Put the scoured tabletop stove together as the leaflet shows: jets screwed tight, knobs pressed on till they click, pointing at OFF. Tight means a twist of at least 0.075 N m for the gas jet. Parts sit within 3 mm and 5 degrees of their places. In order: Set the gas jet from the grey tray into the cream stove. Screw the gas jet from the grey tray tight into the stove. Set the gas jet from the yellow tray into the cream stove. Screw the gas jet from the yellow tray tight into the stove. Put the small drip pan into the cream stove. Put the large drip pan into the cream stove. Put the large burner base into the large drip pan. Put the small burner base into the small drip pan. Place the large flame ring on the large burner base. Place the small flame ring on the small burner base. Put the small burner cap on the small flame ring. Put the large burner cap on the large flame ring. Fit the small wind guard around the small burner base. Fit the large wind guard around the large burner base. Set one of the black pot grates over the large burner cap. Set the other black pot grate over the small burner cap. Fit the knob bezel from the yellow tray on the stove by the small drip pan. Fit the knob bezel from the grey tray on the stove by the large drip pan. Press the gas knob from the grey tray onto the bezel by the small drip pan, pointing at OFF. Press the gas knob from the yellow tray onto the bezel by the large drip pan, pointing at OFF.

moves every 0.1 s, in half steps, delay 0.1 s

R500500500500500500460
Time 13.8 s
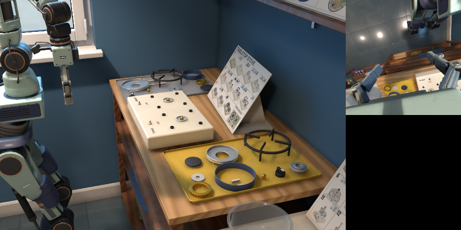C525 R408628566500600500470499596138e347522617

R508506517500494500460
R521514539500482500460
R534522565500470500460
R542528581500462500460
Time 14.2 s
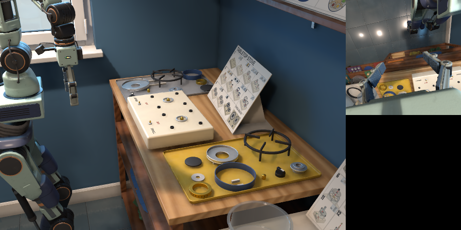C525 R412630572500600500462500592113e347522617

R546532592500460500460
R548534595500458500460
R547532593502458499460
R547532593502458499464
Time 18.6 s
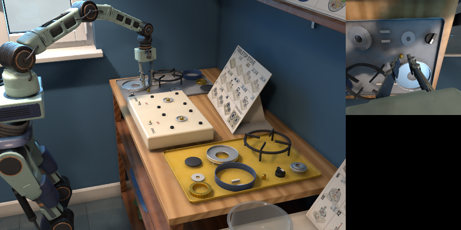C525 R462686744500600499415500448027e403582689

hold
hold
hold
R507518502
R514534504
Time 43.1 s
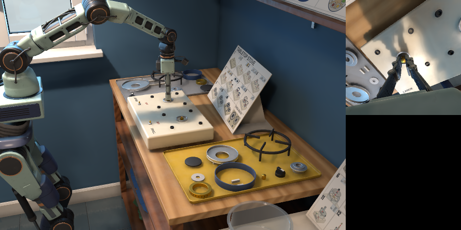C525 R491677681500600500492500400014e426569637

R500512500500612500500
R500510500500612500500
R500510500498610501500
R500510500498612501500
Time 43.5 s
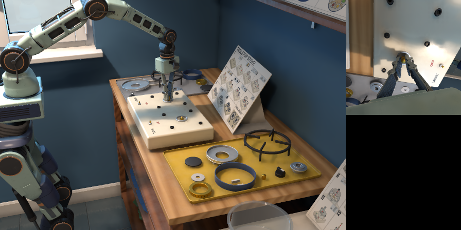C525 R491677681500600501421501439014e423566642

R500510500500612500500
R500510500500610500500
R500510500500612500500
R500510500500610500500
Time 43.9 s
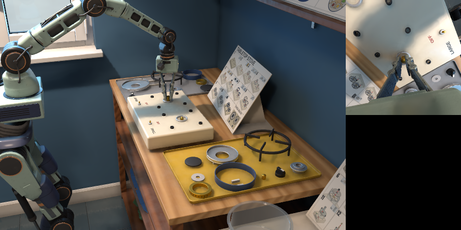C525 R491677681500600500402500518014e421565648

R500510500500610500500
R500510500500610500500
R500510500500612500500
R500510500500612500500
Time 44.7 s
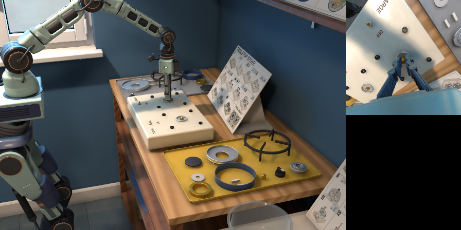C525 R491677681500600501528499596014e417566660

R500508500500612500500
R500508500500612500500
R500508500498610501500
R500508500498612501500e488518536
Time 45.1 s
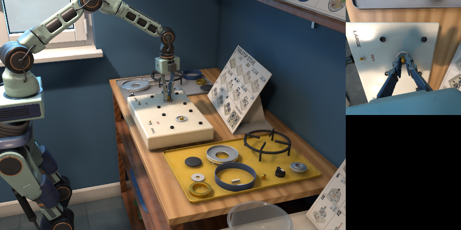C525 R491677681500600501589500545014e414567666

R500508500499610498500
R500508500499612498500
R500508500500610500500
R500508500500610500500
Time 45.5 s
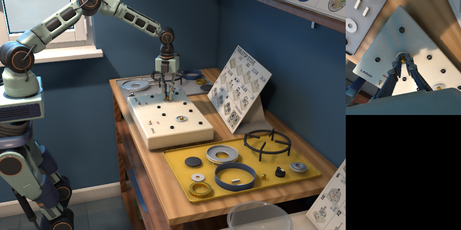C525 R491677681500600500593500463014e412570673

R500506500500610500500
R500506500500612500500
R500504500500588500500
R500504500498544501500
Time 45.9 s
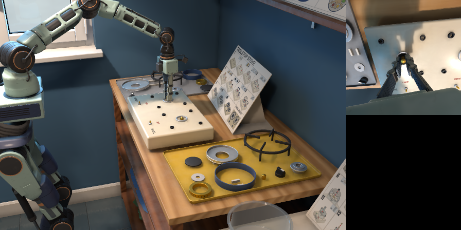C525 R491678681500600501536501407015e410574677

hold
hold
R500504500500502500510
hold
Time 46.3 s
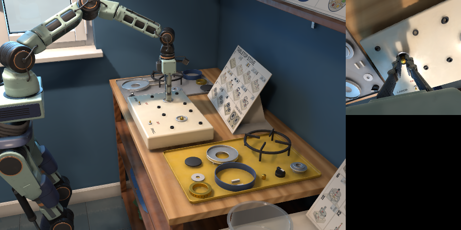C525 R491678681500600500518500402014e410575678

R500504500500500500500
hold
hold
hold
R500486500
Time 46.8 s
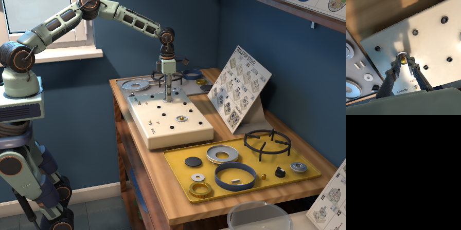C525 R491678681500600500517500401023e410575678

R500468500
R500456500
R498456501
R500466500
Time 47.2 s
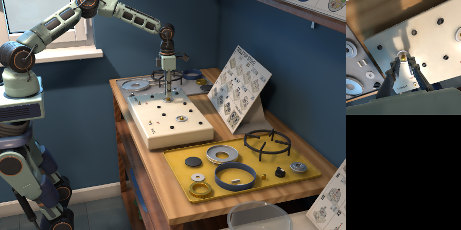C525 R491672681500600500517500402024e409572678

R500478500
hold
R500498500
hold
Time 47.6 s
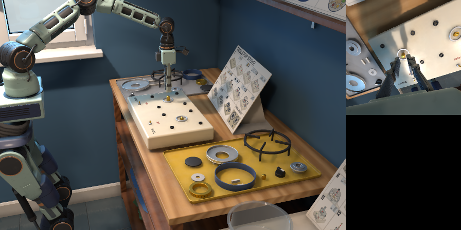C525 R491667681500600500517500402024e408569677

hold
B500499500
B501497500
B502493500
B504490500
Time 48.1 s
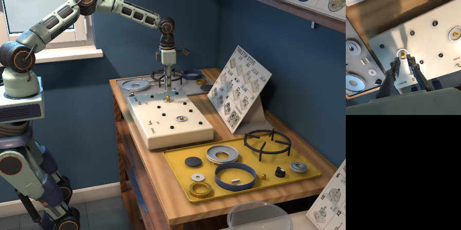C525 R491666680500600500517500402024e408570676

B505486500
B506483500
B506480500
B507477500
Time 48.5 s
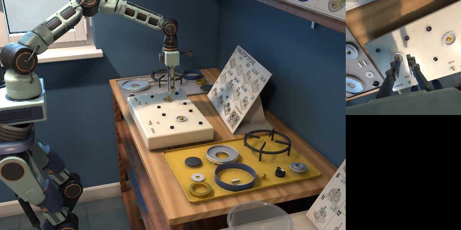C525 R496667674500600500517500402024e412570672

B509474500
B510471500
B510469500
B511468500
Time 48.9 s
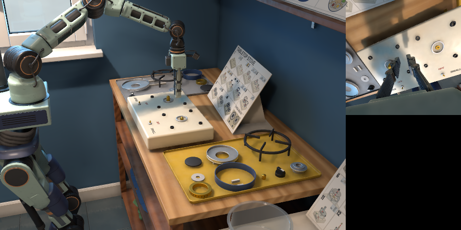C525 R503667664500600500517500402024e418570662

B512466500
B512464500
B512462500
B512462501
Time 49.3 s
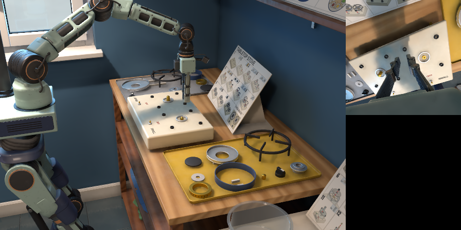C525 R512667651500600500517500402024e428570649

B512463501
B513462500
B513462500
B513462500
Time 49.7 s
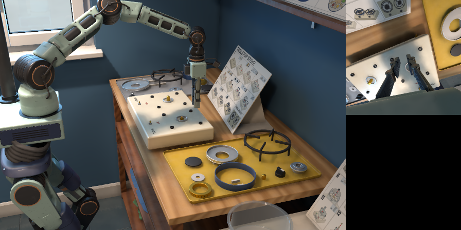C525 R523667637500600500517500402024e438570635

B512463500
B512464500
B512465500
B511467500
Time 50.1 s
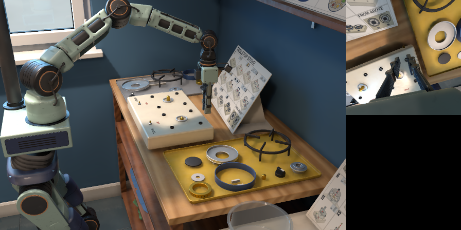C525 R533667623500600500518500402024e448570621

B510469500
B509471500
B509474500
B508477500
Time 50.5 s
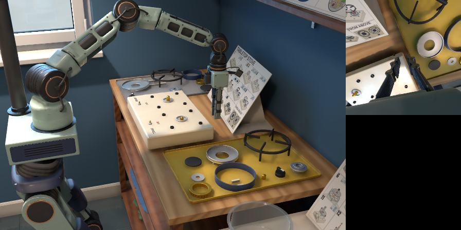C525 R541667611500600500517500402024e457570609

B507480500
B505483500
B504486500
B503489500
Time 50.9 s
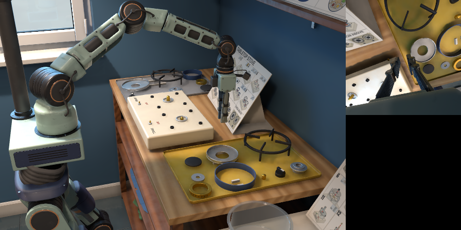C525 R546667604499600500517500402024e462570601

B503493500
hold
hold
hold
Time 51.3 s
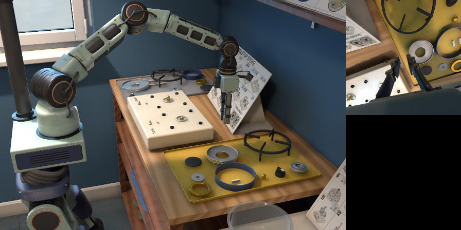C525 R548667602499600500517500402024e464570598

hold
hold
hold
R509504485500478500503
R516510469500452500500
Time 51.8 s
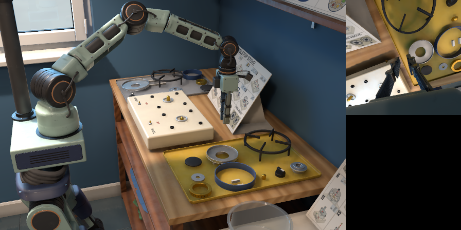C525 R548667602500600500520500402024e464570599

R525514452500430500500
R529514446500418500500
R530516442500412500500
R531518439500408500500
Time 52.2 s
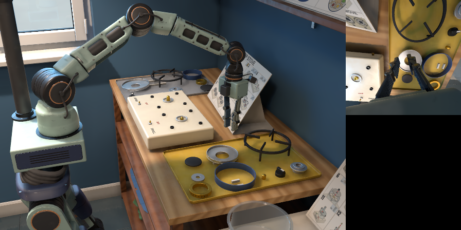C525 R553670592499600500568500426027e470570592

R531518439500408500500
R530516442500410500500
R530516442500410500500
R532516441500408500500
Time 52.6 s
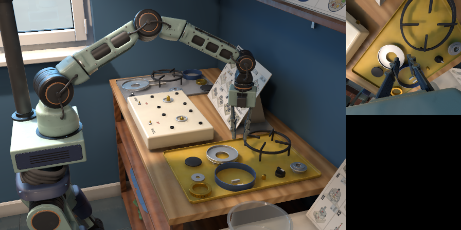C525 R560673579499600499599500487027e477572581

R532516441500408500500
R530518442500410500500
R529518441502410499500
R531518439502410499500
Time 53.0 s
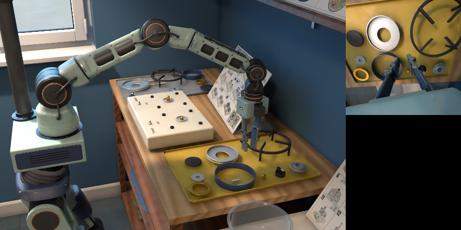C525 R567677566499600500585501553027e484576569

R530516442500410500500
R530516445500410500500
R527516450500414500500
R522516454499422498500
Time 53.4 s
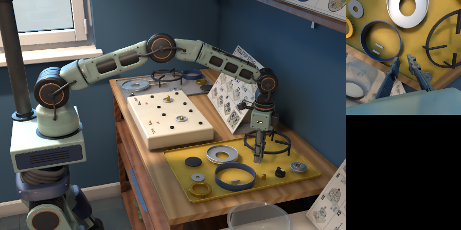C525 R573681553499600500532500595027e489583557

R516518466499446498500
R512518477500472500500
R508516488500488500500
R505512496
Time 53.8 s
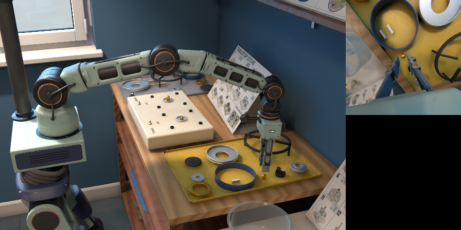C525 R577685546499600500497500600027e492591551

R500506500
R500502500
hold
hold
hold
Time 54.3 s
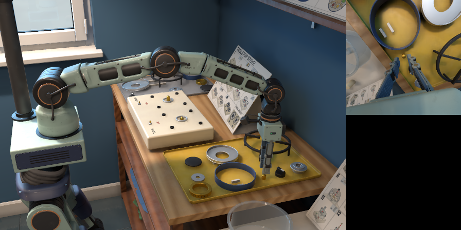C525 R577686546500600500497500600027e493592550

R501516502
R501532502
R501538502
R501528502
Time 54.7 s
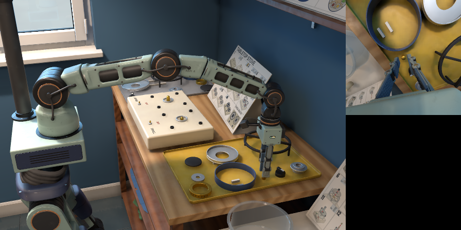C525 R577690546500600500497500600027e493595550

R500520500
R500512500
hold
hold
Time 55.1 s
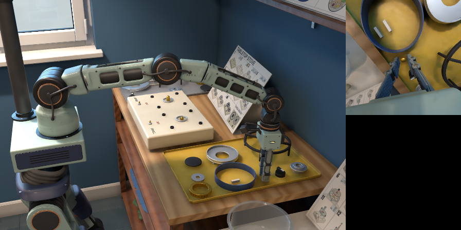C525 R577694546500600500497500600027e494598550

hold
hold
hold
R500500500500500500473
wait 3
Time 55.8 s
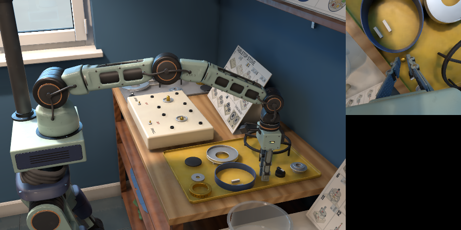C525 R577694546500600500497500600017e494598550

hold
hold
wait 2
R500470500
R500440500
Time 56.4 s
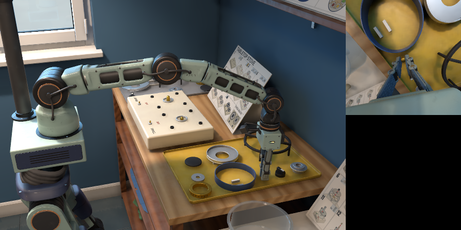C525 R577694546500600500497500600014e494598550

R500420500
R500420500
R500436500
R499462498
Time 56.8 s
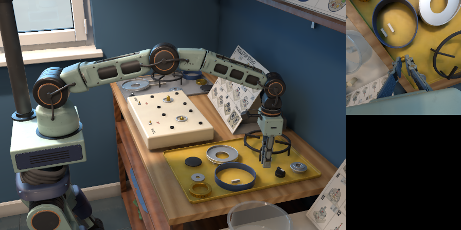C525 R577679547500600500497500600014e492589550

R500482500
hold
hold
hold
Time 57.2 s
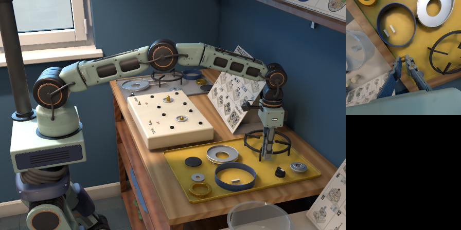C525 R577674547500600500497500600014e491587550

B500503500
B500509500
B500515500
B500520500
B501525500
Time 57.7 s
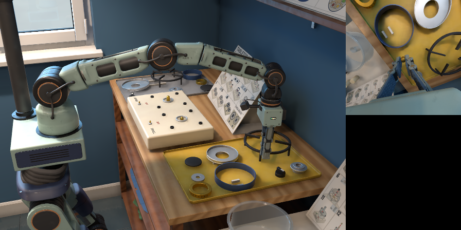C525 R576674550500600500497500600014e490587553

R500500500 B501529500
B500531500
B500534500
B501536499
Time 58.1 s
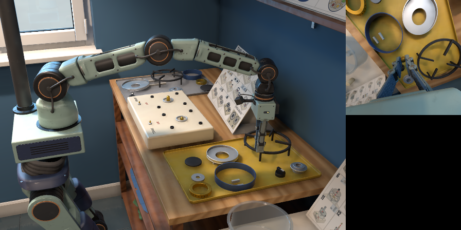C525 R573674561500600500497500600014e487587565

B501536499
B501534500
B500531500
B500528500
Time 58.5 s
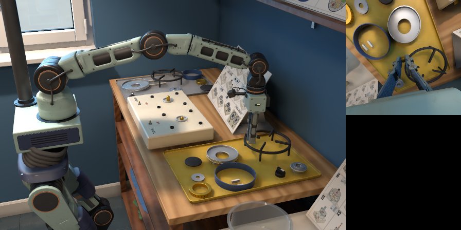C525 R568674576500600500497500600014e482587580

B500525500
B501520500
B501515500
B500509500
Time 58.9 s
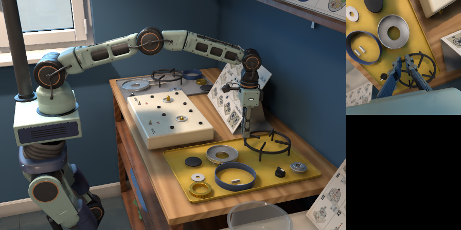C525 R565674587500600500497500600014e479587591

hold
hold
hold
hold
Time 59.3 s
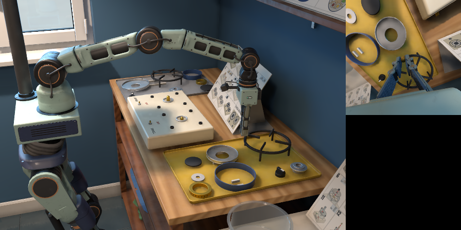C525 R565674589500600500497500600014e479587593

R497500503500496500500
R486498508500478500500
R475496517500454500500
R463494527500432500500
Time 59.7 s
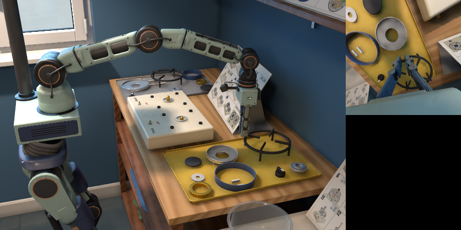C525 R563674589500600500490500600014e478584593

R455496534500420500500
R450494537500414500500
R449494539498410501500
R449494536498410501500
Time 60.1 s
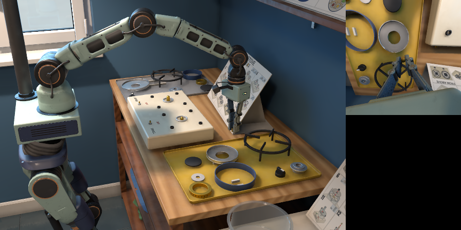C525 R554673597501600500437500578013e472571595

R452496536500412503500
R451494535501410502500
R451494535501412502500
R449496536500410500500
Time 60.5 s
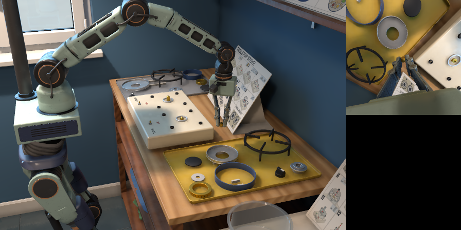C525 R543672605500600500402500520013e466561594

R450496537498412501500
R450496537498410501500
R452494536501412502500
R449494536501410502500
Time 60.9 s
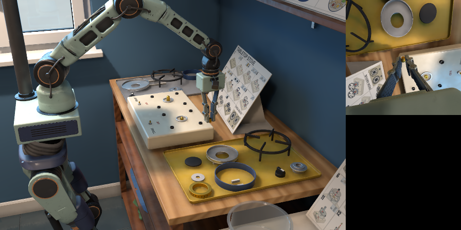C525 R532671613501600499411500454014e461554592

R449496536500410500500
R450496537498412501500
R450496537500412503500
R452494536501412502500
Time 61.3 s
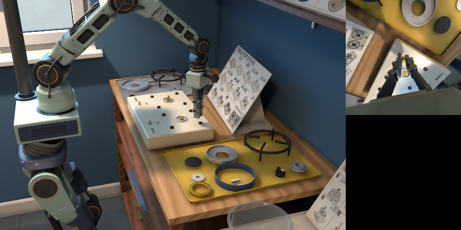C525 R521670621501600500461500408014e457549589

R452496533501410502500
R457498529500414500500
R463500527500422500500
R472504523501446502500
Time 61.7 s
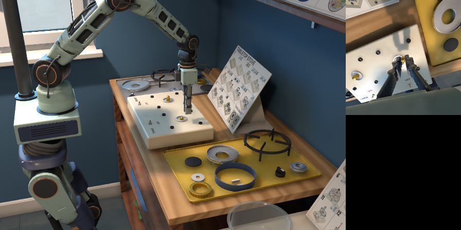C525 R511669628500600500527500404014e454546586

R480508516501470502500e507508487
R488510510501488502500e508510488
R494510502e506506498
R500508500500500500500e504504502
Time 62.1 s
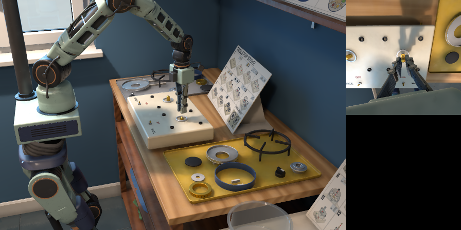C525 R506670632500600500553500415014e455547584

Re503502500
R500500500
hold
hold
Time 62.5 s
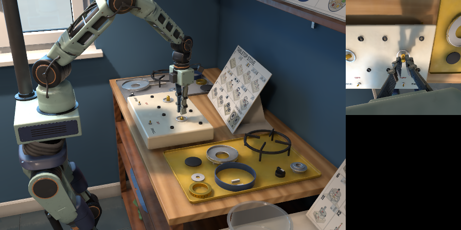C525 R506671632500600500553500415014e456548584

hold
R501508502
R501516502
R501518502
